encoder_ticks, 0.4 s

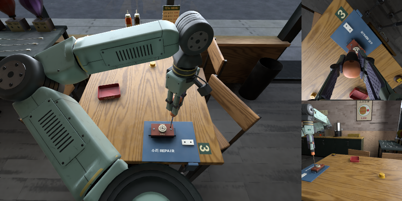R joints -53 103 65 131 64 99 53, 537 -88 213, 0 0 -100, -70 72 0, 31. Torso joints 602. Base. Head 0 50. Camera 233 0 597, 64 0 -77, 0 -100 0
1445,3222,2793,3536,2773,3174,2651,31,602,0,0,2048,2048,2616

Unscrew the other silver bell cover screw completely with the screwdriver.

1438,3239,2820,3546,2779,3140,2696,22,602,0,0,2048,2048,2616
